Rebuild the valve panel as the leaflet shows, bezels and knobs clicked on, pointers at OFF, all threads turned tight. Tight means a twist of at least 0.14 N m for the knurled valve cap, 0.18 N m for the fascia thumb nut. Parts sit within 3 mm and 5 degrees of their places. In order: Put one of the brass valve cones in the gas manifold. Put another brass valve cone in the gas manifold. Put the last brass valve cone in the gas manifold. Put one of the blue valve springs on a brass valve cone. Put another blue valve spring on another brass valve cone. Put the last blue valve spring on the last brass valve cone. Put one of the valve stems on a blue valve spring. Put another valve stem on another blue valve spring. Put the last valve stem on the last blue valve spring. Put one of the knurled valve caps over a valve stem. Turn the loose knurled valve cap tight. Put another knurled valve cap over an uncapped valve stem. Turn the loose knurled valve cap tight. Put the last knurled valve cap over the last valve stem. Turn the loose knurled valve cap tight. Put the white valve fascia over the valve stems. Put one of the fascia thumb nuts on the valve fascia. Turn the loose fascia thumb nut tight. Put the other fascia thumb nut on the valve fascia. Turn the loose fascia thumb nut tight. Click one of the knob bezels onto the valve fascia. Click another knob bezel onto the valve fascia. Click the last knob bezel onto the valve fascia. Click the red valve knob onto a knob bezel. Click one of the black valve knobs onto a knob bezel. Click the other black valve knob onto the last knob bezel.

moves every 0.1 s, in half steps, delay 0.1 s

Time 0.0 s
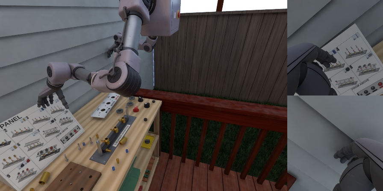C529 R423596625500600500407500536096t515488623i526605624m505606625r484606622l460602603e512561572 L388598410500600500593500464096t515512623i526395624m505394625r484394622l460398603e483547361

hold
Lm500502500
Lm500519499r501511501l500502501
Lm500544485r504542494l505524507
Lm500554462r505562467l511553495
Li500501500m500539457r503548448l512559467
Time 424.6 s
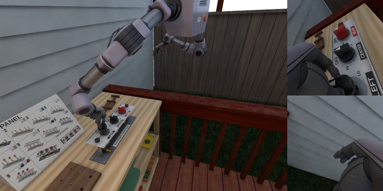C529 R538599634500600500420500560096t515488623i526605624m505606625r484606622l460602603e622577577 L440629405500600500494500400005t514470624i521444626m505455563r488457556l472460551e486522398

L506502497
L500504500
L500508500500500498500
L500512500t505478492
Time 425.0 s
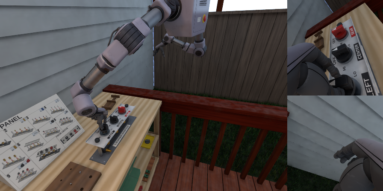C529 R538599634500600500420500560096t515488623i526605624m505606625r484606622l460602603e622577577 L441630405500600500494500400005t514470624i521444626m505455563r488457556l472460551e487522398

L500514502
L500514502
L500514500
hold
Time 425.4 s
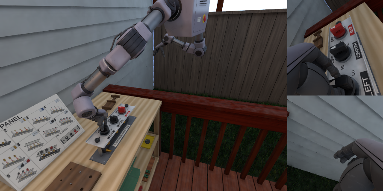C529 R538599634500600500420500560096t515488623i526605624m505606625r484606622l460602603e622577577 L441633405500600500494500400005t515469624i521444626m505455563r488457556l472460551e488527399

hold
L500500500
hold
hold
L500504500
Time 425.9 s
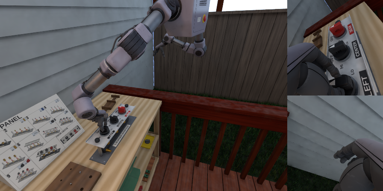C529 R538599634500600500420500560096t515488623i526605624m505606625r484606622l460602603e622577577 L441634405500600500494500400005t515469624i521444626m505455563r488457556l472460551e489528399

L500510500
L500512500
L502512498
L504516501
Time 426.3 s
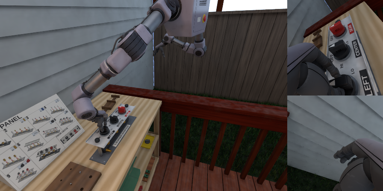C529 R538599634500600500420500560096t515488623i526605624m505606625r484606622l460602603e622577577 L441634405500600500494500400005t515470624i521444626m505455563r488457556l472460551e489529399

L504518501
L504520501t502479493
L504522501
L504524501
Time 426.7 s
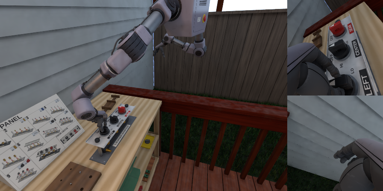C529 R538599634500600500420500560096t515488623i526605624m505606625r484606622l460602603e622577577 L441634405501600500494500400005t514470624i521444626m505455563r488457556l472460551e489530400

hold
hold
L504514501
L504504501
L504498501
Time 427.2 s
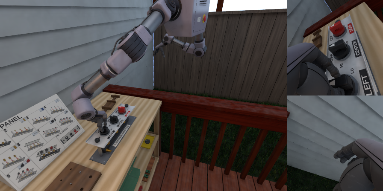C529 R538599634500600500420500560096t515488623i526605624m505606625r484606622l460602603e622577577 L441634405501600500494500400005t514470624i521444626m505455563r488457556l472460551e489529399

L502494500
hold
Lt506479493
hold
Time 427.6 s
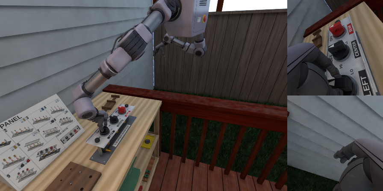C529 R539599634500600500420500560096t515488623i526605624m505606625r484606622l460602603e622577577 L441634405500600500495500400005t511469624i521444625m505455563r488457556l472460551e489528399

hold
L498496500500492502500
L498496500500486500500
L498496498500488500500t507479493
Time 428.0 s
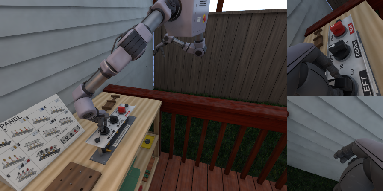C529 R539599634500600500420500560096t515488623i526605624m505606625r484606622l460602603e622577577 L441634405500600500499500400005t512469624i521444625m505455563r488457556l472460551e489527398

hold
hold
hold
L498494500t505484495i498516493
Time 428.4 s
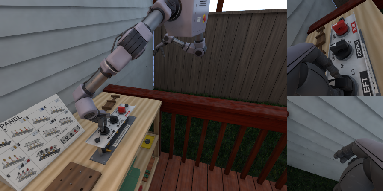C529 R539599634500600500420500560096t515488623i526605624m505606625r484606622l460602603e622577577 L441634405500600500501500400005t512470624i521444625m505455563r488457556l472460551e489527398

Lt502494499i500506498
Lt500501500i500499500
hold
Li500499500
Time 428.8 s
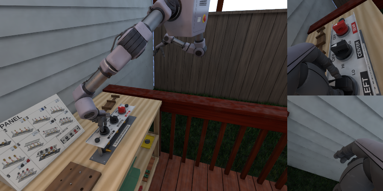C529 R538599634500600500420500560096t515488623i526605624m505606625r484606622l460602603e622577577 L441633405500600500501500400008t512472624i521442626m505455563r488457556l472460551e489526398

Lt500500499
L502498500t500503500i500498500
L500490500t501507500i501491499m500501503r500501503l500501502
L500468500t502507500i501490499m500501506r500501505l500501504
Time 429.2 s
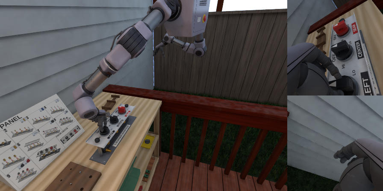C529 R539599634500600500420500560096t515488623i526605624m505606625r484606622l460602603e622577577 L441632405500600500501500400013t512475624i522439626m505455563r488457556l472460551e488524398

L504450503498502498500t503503500i501492500m500500506r500501505l500501504
L512454516486514484500t502499500m500500506r500501505l500501505
L520472531472524470500i500499500m500500505r500501505l500501504
L524482546460530466500m500501504r500501504l500501504
